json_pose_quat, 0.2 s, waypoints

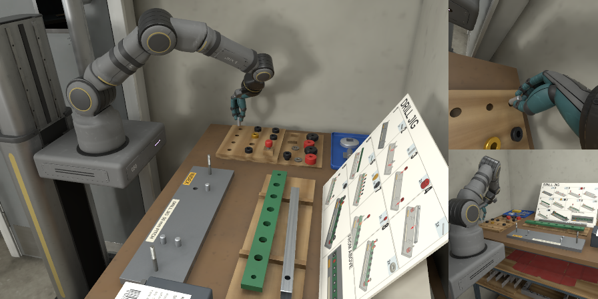R 411 262 65, 0 0 -100, -71 70 0, 5, tips 13 29 104, 20 49 105, 5 45 105. Base. Camera 666 -793 534, -25 84 -48, 96 26 -4
{"arm": {"position": [0.411, 0.262, 0.065], "rotation": [0.000, 0.386, -0.922, 0.001], "gripper": 0.005, "thumb": [0.013, 0.029, 0.104], "index": [0.020, 0.049, 0.105], "middle": [0.005, 0.045, 0.105]}, "base": [0.000, 0.000, 0.000]}

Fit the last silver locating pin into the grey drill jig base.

{"arm": {"position": [0.406, 0.205, 0.094], "rotation": [0.001, 0.310, -0.951, 0.002], "gripper": 0.000, "thumb": [0.013, 0.032, 0.103], "index": [0.020, 0.046, 0.104], "middle": [0.005, 0.044, 0.104]}}
